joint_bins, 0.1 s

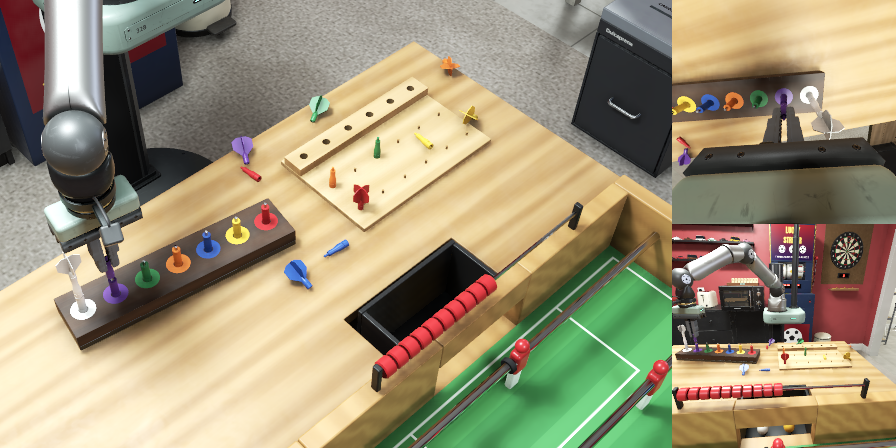R joints 33 54 -5 63 4 64 -29, 583 -385 113, -1 0 -100, -15 -99 0, 7. Torso joints 517. Base. Camera 1377 -716 1130, -47 45 -76, 68 73 1

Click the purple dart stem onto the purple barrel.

128 128 128 128 128 127 128 1 128 128 128 128
